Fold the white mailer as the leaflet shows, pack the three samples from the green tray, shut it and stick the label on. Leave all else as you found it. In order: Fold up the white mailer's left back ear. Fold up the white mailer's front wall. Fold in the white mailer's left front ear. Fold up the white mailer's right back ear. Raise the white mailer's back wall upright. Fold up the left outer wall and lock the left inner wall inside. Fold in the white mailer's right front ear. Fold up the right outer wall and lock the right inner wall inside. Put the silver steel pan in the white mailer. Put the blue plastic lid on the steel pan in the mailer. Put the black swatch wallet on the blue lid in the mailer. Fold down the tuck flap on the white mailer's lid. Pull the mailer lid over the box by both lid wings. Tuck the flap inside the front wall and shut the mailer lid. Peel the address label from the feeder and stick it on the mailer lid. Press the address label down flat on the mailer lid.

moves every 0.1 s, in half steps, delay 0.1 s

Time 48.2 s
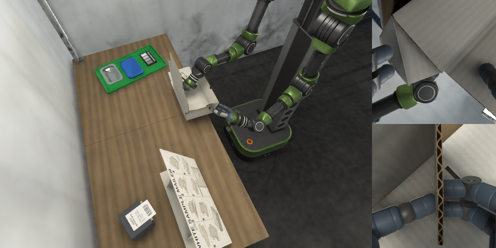C559 R480776480449584517534502594000t500496623i512511629m488510628e581740539 L530758434422504563450435443091t500558645i512450646m488450647e648742458

L463492521500514504500t500492501
Rt500509496 L463492521500512504500i500501500
L471494521t500492501m500501500
Lt500491501
L482496516
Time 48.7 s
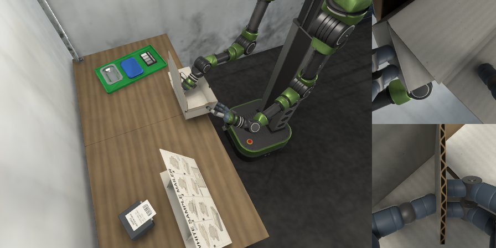C559 R479775480449584517534502594000t500496623i512512629m488510628e581740539 L526756435425498566449438440087t500556644i512451646m488454647e645742455

Lt500495502m500501500
Lt500491502i500506501m500505500
Lt500490502
hold
Li500506500
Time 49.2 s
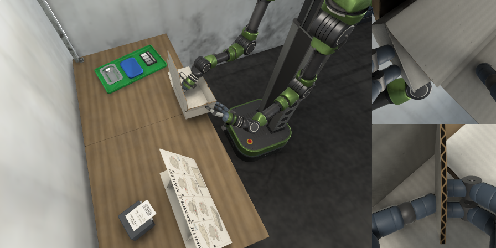C559 R479775480449584517534502594000t500496623i512511629m488510628e581740539 L525756435425497566449439439083t500554645i512452647m488457647e645743454

hold
Lm500501500
hold
hold
L497500514487506499500t500491501i500504500
